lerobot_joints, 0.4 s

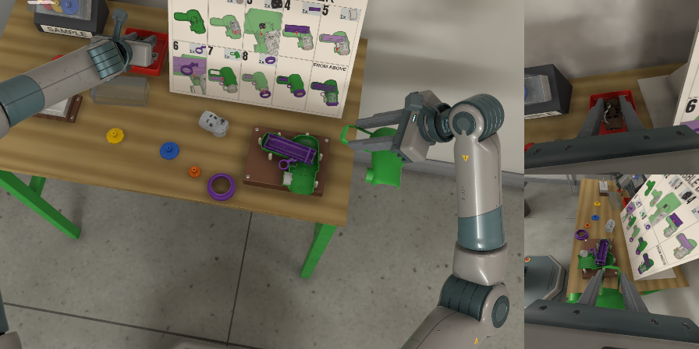R joints 67 38 -31 82 -88 100 -42, 704 -245 158, 12 63 -77, 98 -19 0, 41. L joints 103 31 -124 71 -112 36 61, 915 291 46, 71 0 -71, 1 -100 0, 37. Torso joints 565. Base. Camera 210 -124 1150, 35 6 -94, 18 -98 1
{"right_j1.pos": 66.5, "right_j2.pos": 38.0, "right_j3.pos": -30.7, "right_j4.pos": 81.6, "right_j5.pos": -88.3, "right_j6.pos": 100.3, "right_j7.pos": -42.0, "right_grip.pos": 32, "left_j1.pos": 102.6, "left_j2.pos": 31.2, "left_j3.pos": -123.8, "left_j4.pos": 71.5, "left_j5.pos": -111.7, "left_j6.pos": 36.1, "left_j7.pos": 61.1, "left_grip.pos": 29, "t1.pos": 565.4, "forward.pos": 0.0, "left.pos": 0.0, "turn_left.pos": 0.0}

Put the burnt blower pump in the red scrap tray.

{"right_j1.pos": 66.5, "right_j2.pos": 37.9, "right_j3.pos": -30.8, "right_j4.pos": 81.6, "right_j5.pos": -88.3, "right_j6.pos": 100.3, "right_j7.pos": -42.1, "right_grip.pos": 24, "left_j1.pos": 102.5, "left_j2.pos": 31.1, "left_j3.pos": -123.8, "left_j4.pos": 71.3, "left_j5.pos": -111.5, "left_j6.pos": 36.1, "left_j7.pos": 61.0, "left_grip.pos": 45, "t1.pos": 565.5, "forward.pos": -0.1, "left.pos": 0.0, "turn_left.pos": 0.0}
